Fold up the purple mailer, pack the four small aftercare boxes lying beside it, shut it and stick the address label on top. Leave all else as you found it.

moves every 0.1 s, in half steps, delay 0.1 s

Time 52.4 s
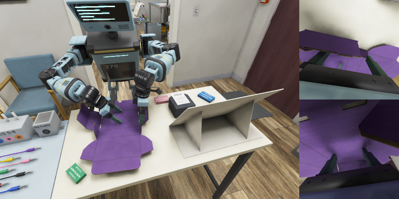C538 R454651401557582508486500599078e356604434 L482634389485599495512497401110e529579459

L491494561535502504500
L489504558530500504500e500498500
L493514552526500503500
L495516533519500502500
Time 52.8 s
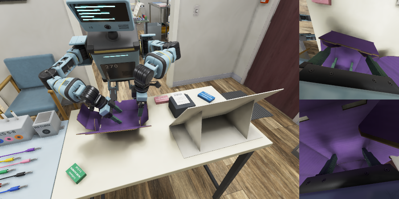C538 R454651401557582508486500599078e356604434 L480630401483598514512516402110e529577460

L499514516
L501514506509500500500
hold
hold
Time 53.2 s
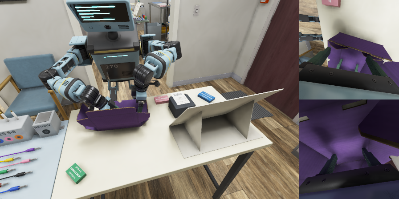C538 R454651401557582508486500599078e356604434 L480630406482596519511522403110e531577460

L502518499492500497500
L503522501480500496500
L501522502483500497500
L500520500488500499500
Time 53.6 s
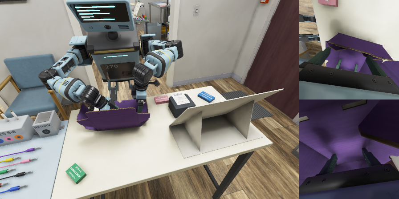C538 R454651401557582508486500599078e356604434 L480632406483598511512513401110e534576462

L500518491493500499500
L502516481493502499493
L502518477496502500500
L503522479496500500486
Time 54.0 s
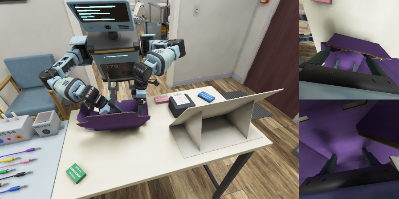C538 R454651401557582508486500599078e356604434 L480632404484599500512502401109e537576464

L502526486
L502528495502500499479
L501534497
L501534497504502498476
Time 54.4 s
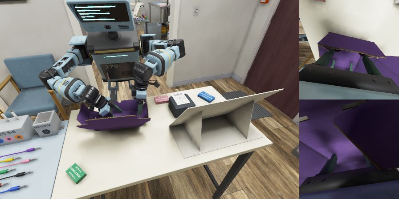C538 R454651401557582508486500599078e356605434 L480633401484599496512498401080e536576464

L502538499
L502536499504500500482
L502538499
L504532498504500498484
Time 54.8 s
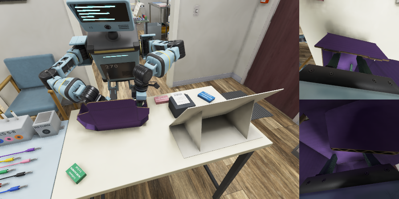C538 R454651401557582508486500599078e356605434 L480636401484599497512499401041e537578463

L504530498
L501520497
hold
hold
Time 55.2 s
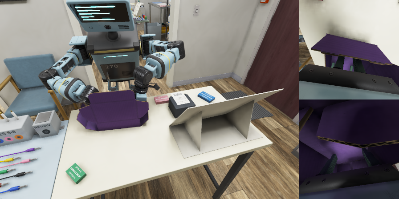C538 R454651401557582508486500599078e356605434 L480637401485599497512499401025e536578463

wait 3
R501508502
R496488502499500503460
R482472499497494504460
R465466492493488503460
R460470490490478507460
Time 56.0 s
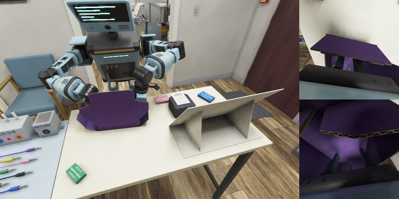C538 R452648401556583508485501599055e354603434 L480637401485599498512499401024e536578463

R458472491488470508470e489472501
R458472491486466509500
R456474492486466509500
R458472491486466509500 L502518499502500495500
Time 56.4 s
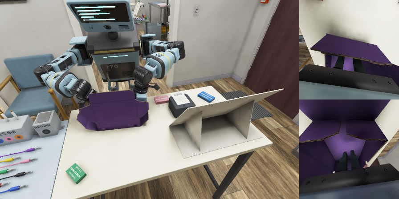C538 R443641399549586511465508593011e351598434 L480637401485599497512499401024e536578463

R457474489486466509500 L502518499503500488500
R457474489487466510500 L501518497504500485500
R457472489487466510500 L503518496504500485500
R458472491486466509500 L503520496502502486500
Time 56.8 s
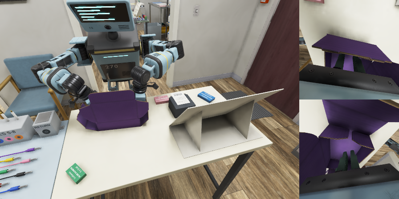C538 R434635397540591514441514580011e350594435 L481637401491600498512500401024e534577462

R457474489486466509500 L503520496502502486500
R457474487486466509500 L501520497
R457476487486468509500
R457478487486468509500e489476505
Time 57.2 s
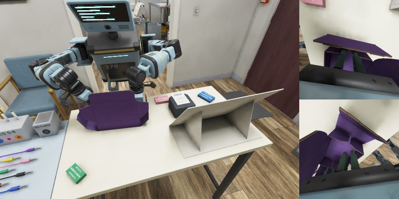C538 R424628396531594513422517560011e348589435 L481637401500600499511499401024e530576460

R456484485486466509500e489480505
R452490483485466509500e484484508
R449496480486466509500
R450496479486466509500
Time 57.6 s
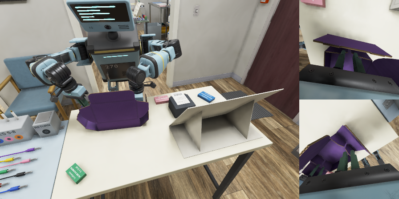C538 R414624393522597509408517536011e345585437 L481637401500600499511499401024e530575460

R450502477487466510500
R452508478487468510500
R455516479486468509500
R467530482486466509500
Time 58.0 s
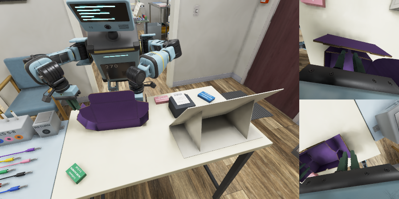C538 R403624389513599504401513510011e341585438 L481637401500600499511499401024e530575460

R486542484487468506500
R506546489489480492500
R522538496494492477512
R541508498488498475500e478510510
